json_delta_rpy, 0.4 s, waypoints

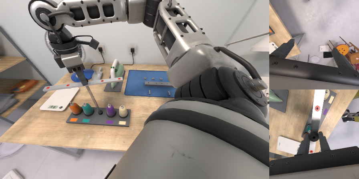R 440 -155 284, 0 0 -100, -95 32 0, 27. L 400 367 396, 0 0 -100, 0 100 0, 110. Base. Head -51 45. Camera 91 -63 521, 44 -55 -71, -78 -63 0

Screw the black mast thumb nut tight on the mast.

{"right": {"position": {"x": 0.3, "y": -1.9, "z": 0.0}, "rotation": {"roll": 0.0, "pitch": 0.0, "yaw": 2.9}, "grip": 0.34}, "left": {"position": {"x": 0.3, "y": -0.3, "z": 0.0}}}
